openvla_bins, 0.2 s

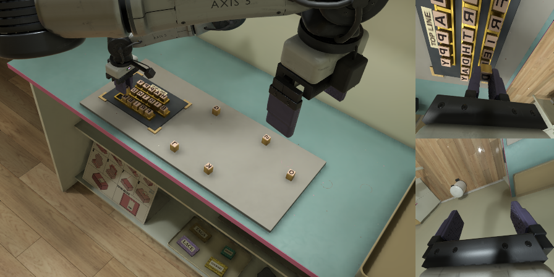R 128 -45 587, -6 67 74, 74 -46 48, 94. L -269 -168 1483, -6 68 73, -59 57 -58, 19. Base. Camera 1082, 6 -67 -74

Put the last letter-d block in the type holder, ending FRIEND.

128 128 128 128 128 128 255 115 123 137 127 132 132 0 128 128 128
